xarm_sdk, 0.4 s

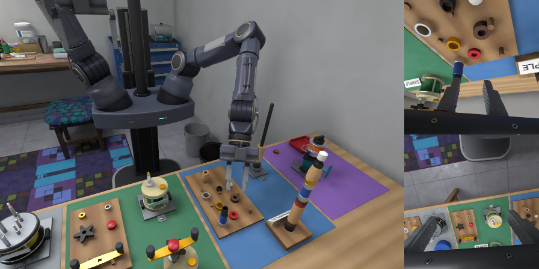R 364 -150 441, 0 0 -100, 0 100 0, 110. L 674 178 103, 58 -27 -77, 43 90 0, 35. Base. Camera 1049 -100 583, -77 32 -56, 35 93 6
right.set_servo_cartesian([364.5, -150.2, 441.3, -179.9, -0.1, -180.0])
right.set_gripper_position(850)
left.set_servo_cartesian([674.2, 178.4, 103.0, -180.0, 39.7, 154.6])
left.set_gripper_position(267)
base.move(0.0, 0.0, 0.0)

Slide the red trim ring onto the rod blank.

right.set_servo_cartesian([364.2, -150.5, 441.4, -179.9, -0.1, -180.0])
left.set_servo_cartesian([703.0, 169.3, 68.1, -180.2, 40.1, 146.8])
base.move(-0.1, 0.0, 0.0)
